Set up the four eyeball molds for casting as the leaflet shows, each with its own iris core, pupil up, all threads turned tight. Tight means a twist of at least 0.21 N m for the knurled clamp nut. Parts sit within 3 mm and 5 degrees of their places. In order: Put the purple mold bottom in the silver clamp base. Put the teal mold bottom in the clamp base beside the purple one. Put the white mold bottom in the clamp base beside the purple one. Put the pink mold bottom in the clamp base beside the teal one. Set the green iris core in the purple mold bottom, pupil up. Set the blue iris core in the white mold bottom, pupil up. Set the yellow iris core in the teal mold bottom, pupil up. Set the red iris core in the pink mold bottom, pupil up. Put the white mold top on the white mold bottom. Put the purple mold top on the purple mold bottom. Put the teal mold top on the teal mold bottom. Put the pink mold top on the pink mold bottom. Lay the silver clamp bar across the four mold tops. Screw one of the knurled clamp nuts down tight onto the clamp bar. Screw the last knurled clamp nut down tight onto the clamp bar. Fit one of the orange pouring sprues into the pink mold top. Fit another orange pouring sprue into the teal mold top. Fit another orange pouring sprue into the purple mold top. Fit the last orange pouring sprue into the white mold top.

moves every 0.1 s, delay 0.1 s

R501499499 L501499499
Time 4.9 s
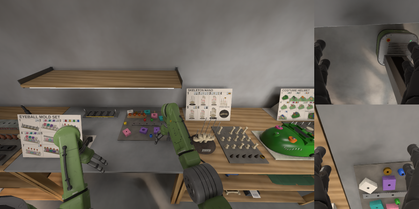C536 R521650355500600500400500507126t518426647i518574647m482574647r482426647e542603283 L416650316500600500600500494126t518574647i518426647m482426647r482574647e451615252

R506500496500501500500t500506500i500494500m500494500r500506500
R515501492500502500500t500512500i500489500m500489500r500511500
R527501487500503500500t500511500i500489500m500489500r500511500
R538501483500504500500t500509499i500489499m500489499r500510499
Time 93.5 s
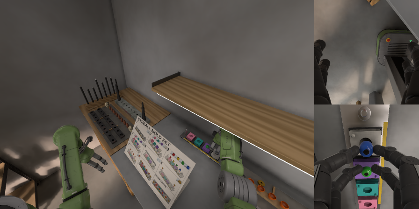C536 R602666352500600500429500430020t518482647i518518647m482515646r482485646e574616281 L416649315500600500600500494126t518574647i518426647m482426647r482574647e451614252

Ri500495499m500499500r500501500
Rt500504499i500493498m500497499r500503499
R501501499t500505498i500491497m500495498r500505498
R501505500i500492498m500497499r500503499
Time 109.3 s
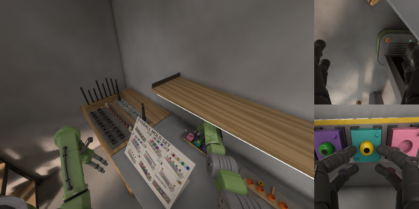C536 R585672375500600500430500571030t518477647i518523647m482522646r482478646e570615299 L416651315500600500600500494126t518574647i518426647m482426647r482574647e451616252

R500485499
R500487499
R500492499
hold
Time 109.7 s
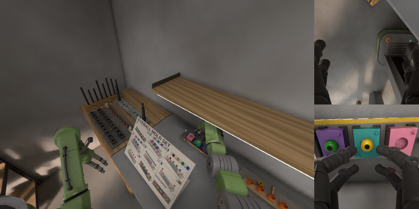C536 R586667375500600500430500571030t518477647i518523647m482522646r482478646e570614300 L416651315500600500600500494126t518574647i518426647m482426647r482574647e451616252

hold
R502499488500498500500t500499500m500501501r500499501
R505499476499495500500
R508500462499492500500m500501500r500499500
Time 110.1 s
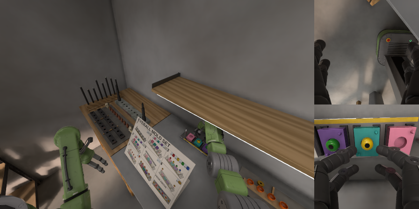C536 R586666374500600500429500571030t518477647i518523647m482522646r482478646e570614298 L416651315500600500600500494126t518574647i518426647m482426647r482574647e451616252

R511499453498490500500
R513500445498489500500
R516499444497488500500
R518500443497488500500
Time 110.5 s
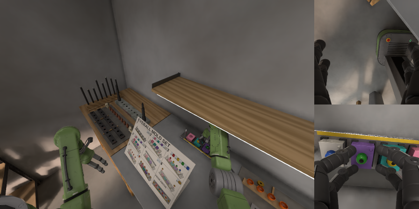C536 R590666356501600499421501561031t518476647i518523647m482523646r482477646e570623285 L416651315500600500600500494126t518574647i518426647m482426647r482574647e451616252

R520500444496488500500
R522500445496487501500
R524500446497487501500
R526500447497488500500
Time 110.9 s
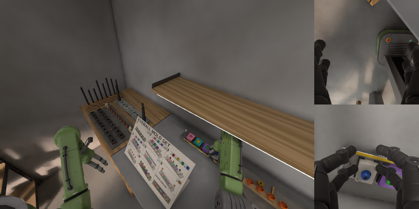C536 R600666331500600496410502544031t518476647i518523647m482523646r482477646e570626264 L416651316500600500600500494126t518574647i518426647m482426647r482574647e451616253

R528500448497488500500
R530499448496488500500
R532500449496488501500
R534500451497488501500
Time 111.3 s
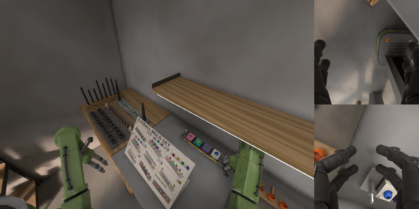C536 R612666310501600493404503528031t518476647i518523647m482523646r482477646e569624252 L416651316500600500600500494126t518574647i518426647m482426647r482574647e451616253

R536500452497487500500
R538500454497487500500
R539500455497488501500
R540500456497488501500
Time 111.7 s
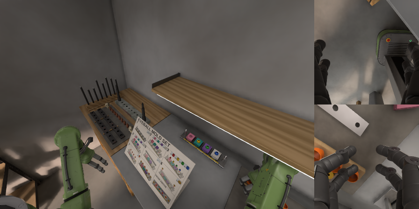C536 R627666291501600491401502510031t518476647i518523647m482523646r482477646e571622247 L416651316500600500600500494126t518574647i518426647m482426647r482574647e451616253

R541500458497488500500
R541500461498488500500
R537499466498490500500
R529499474498492500500
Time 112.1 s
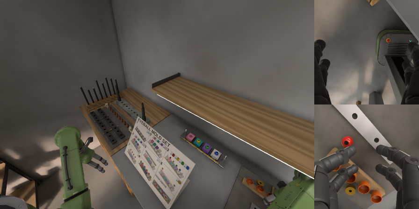C536 R644666275501599488400500493031t518476647i518523647m482523646r482477646e578620246 L416651316500600500600500494126t518574647i518426647m482426647r482574647e450616253

R520499482498494500500
R511499490499497499500
hold
hold
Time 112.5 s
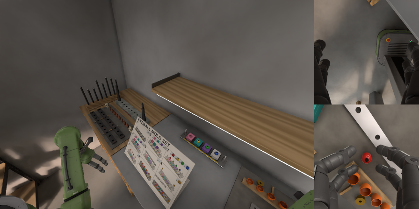C536 R651666269501599486401499487031t518476647i518523647m482523646r482477646e581619246 L416651316500600500600500494126t518574647i518426647m482426647r482574647e450616253

hold
hold
R499507499e498495499 Le500501500
R499515499
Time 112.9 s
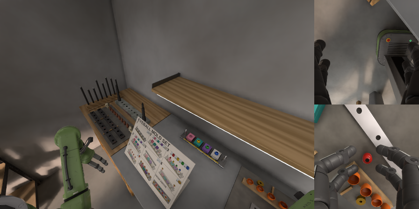C536 R651666269502599486401500487031t518476647i518523647m482523646r482477646e581619246 L416651316500600500600500494126t518574647i518426647m482426647r482574647e450616253

R499519500
R499519500
R499516500
R499514499
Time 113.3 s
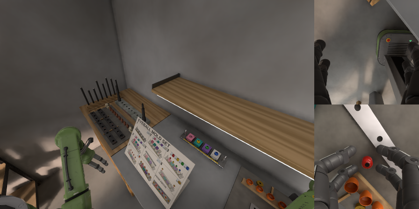C536 R651675269502599486401500487031t518476647i518523647m482523646r482477646e580622246 L416652316500600500600500494126t518574647i518426647m482426647r482574647e450617253

hold
R499502498
R500499499
Rt500503500i500497500m500498500r500502500
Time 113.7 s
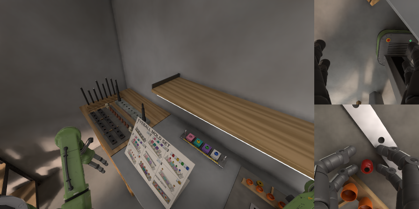C536 R651678269502599486401500487031t518476647i518523647m482523646r482477646e580623245 L416652316500600500600500494126t518574647i518426647m482426647r482574647e450617253

Rt500505500i500494500m500496500r500505500
Rt500505500m500496500
Rt500504500m500496500r500505500
Rt500502499i500496498
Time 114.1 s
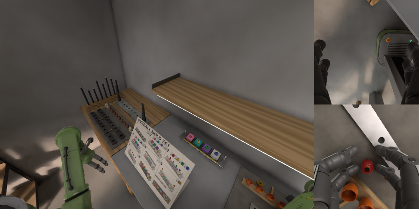C536 R651678269502599486401500487022t518481647i518519647m482520646r482480646e580623245 L416652316500600500600500494126t518574647i518426647m482426647r482574647e450617253

Rt500507497i500490496m500491497r500509497
Rt500510496i500484494m500485494r500515494
Ri500487496m500486495
Rt500504499i500494498m500488496r500512496
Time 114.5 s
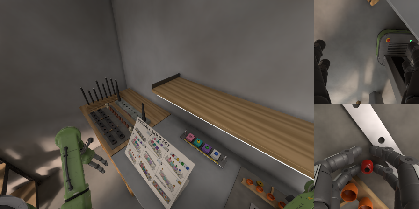C536 R651678269502599486401500487001t518490644i518507643m482517646r482484646e580623245 L416652316500600500600500494126t518574647i518426647m482426647r482574647e450617253

Rt500492503i500512504m500499501r500500501
hold
R499493499i500511504m500499501r500500501
R499486498t500498501
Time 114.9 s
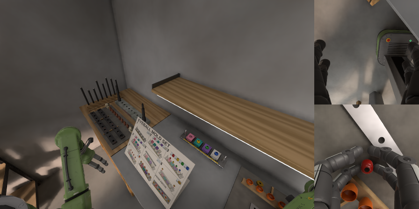C536 R651678269502599486401500487011t518485645i518512645m482518647r482482647e580623245 L416652316500600500600500494126t518574647i518426647m482426647r482574647e450617253

R499480498m500497500
R500478499r500502499
R500480499
R500485499m500497499r500503499
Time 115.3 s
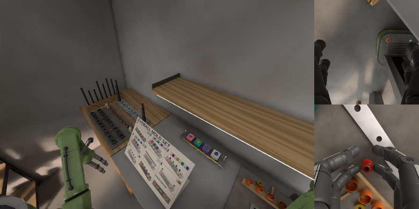C536 R651671269502599486401500487018t518483646i518517647m482518647r482481647e580620246 L416652316500600500600500494126t518574647i518426647m482426647r482574647e450617253

R499492499
hold
Rr500504499
hold
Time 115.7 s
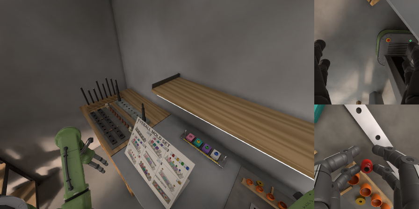C536 R651667269502599486401500487018t518483646i518517647m482518647r482482647e581618246 L416652316500600500600500494126t518574647i518426647m482426647r482574647e450617253

R498499500
R492499507500498500500m500496498r500504499
R485499515500495500500r500505498
R476499525501492500500
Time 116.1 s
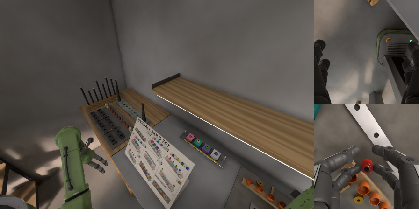C536 R649667271502599486401500485018t518483646i518517647m482517647r482482647e580618246 L416652316500600500600500494126t518574647i518426647m482426647r482574647e450617253

R468499533501491500500
R463499539501490501500
R462499542501489501500
R463500544501488501500m500495498r500505499
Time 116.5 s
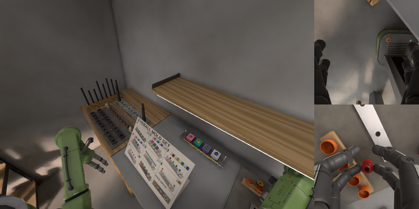C536 R636666285504599487404500472018t518483646i518517647m482518647r482483647e574619247 L416652316500600500600500494126t518574647i518426647m482426647r482574647e451617253

R463500544501488500500
R464500544501489500500
R464499545501489501500 L500500499
R466499545501489501500m500495499
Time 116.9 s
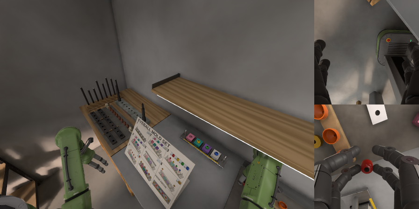C536 R621667304506599488410501456018t518483646i518517647m482517646r482482647e570619251 L416652316500600500600500494126t518574647i518426647m482426647r482574647e451617253

R467499546501488501500r500506498
R467499547501488501500
R468499547501489500500
R469499548501489500500m500494498
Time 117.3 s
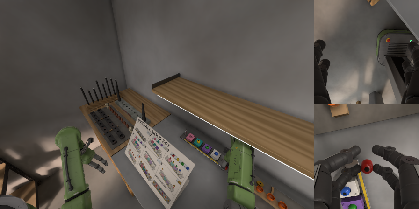C536 R606667323507599489419500441018t518483646i518517647m482518647r482483647e569619260 L417652316500600500600500494126t518574647i518426647m482426647r482574647e451617253

R470499549501488500500
R471499549501488500500r500506498
R471499549501489500500
R472498550501489500500m500493498
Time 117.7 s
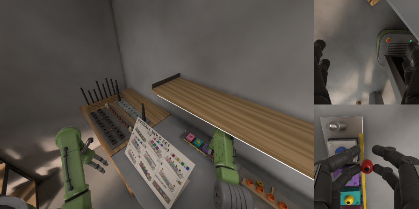C536 R594667343510599490430500429018t518483646i518517647m482518647r482483647e568616274 L417652316500600500600500494126t518574647i518426647m482426647r482574647e451617253

R473498551501488501500
R474498551502488500500
R475498551502489500500
R477498548501489500500
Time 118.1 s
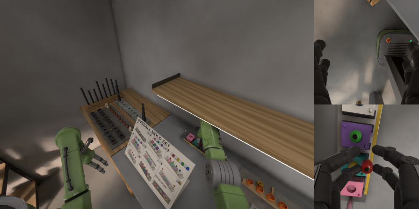C536 R581667367511599491444499417018t518483646i518517647m482517647r482483647e564608296 L417652316500600500600500494126t518574647i518426647m482426647r482574647e451617252

R480499543501490500500r500507498
R486501532502493500500
R491502520502496500500m500493498
R497501509502498500500
